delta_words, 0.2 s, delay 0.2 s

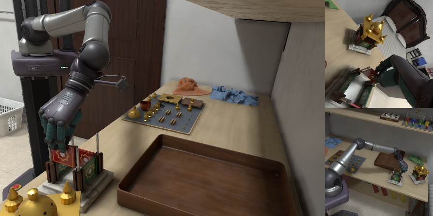R -221 311 495, -19 98 2, -27 -3 -96, 0, tips 15 39 124, 24 54 125, 6 53 125, -10 43 56, -22 42 51. Camera 472, 3 37 93, 100 -8 0

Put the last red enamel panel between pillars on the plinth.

R right 1 down 5 away 1 cw 1 tipright 2t501508497i498496499m500496498r500500500l500500500
